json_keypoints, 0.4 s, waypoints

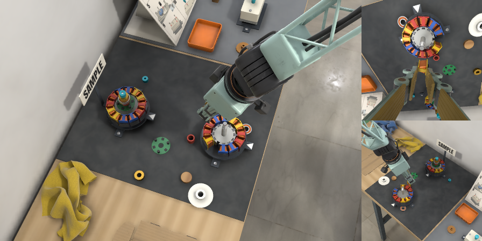R 880 144 155, 36 -14 -92, 35 94 0, 21. Camera 731 649 1131, 19 -41 -89, -94 -33 -5
{"arm": {"points": [837.4, 160.8, 266.0, 873.1, 124.8, 155.3, 887.7, 163.4, 155.2]}}

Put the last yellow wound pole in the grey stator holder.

{"arm": {"points": [800.0, 208.9, 250.6, 839.0, 181.5, 139.3, 847.5, 212.7, 139.2]}}
